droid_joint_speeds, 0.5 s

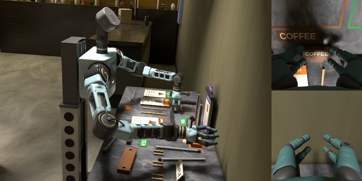R joints 27 58 -48 99 137 34 15, 649 -324 162, 100 -2 -3, -2 -100 1, 33, tips 18 -25 130, 19 25 131, -19 25 131, -19 -25 131. L joints 45 50 -49 85 62 -90 114, 509 327 13, 0 0 -100, -1 -100 0, 57, tips 19 36 119, 19 -37 119, -19 -36 119, -19 37 119. Torso joints 633. Base. Camera 367 -1510 782, -7 94 -34, 99 10 5

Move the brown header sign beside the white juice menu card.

[0.00, 0.00, 0.00, 0.00, 0.00, 0.00, 0.00, 0.70, 0.000, 0.000, 0.000, 0.000, 0.000, 0.000, 0.000, 0.000, 0.000, 0.000, 0.000, 0.000, -0.01, -0.01, -0.01, -0.02, -0.01, 0.02, -0.01, 0.62, 0.000, 0.000, 0.000, 0.000, 0.000, 0.000, 0.000, 0.000, 0.000, 0.000, 0.000, 0.000, 0.000, 0.000, 0.000, 0.000]
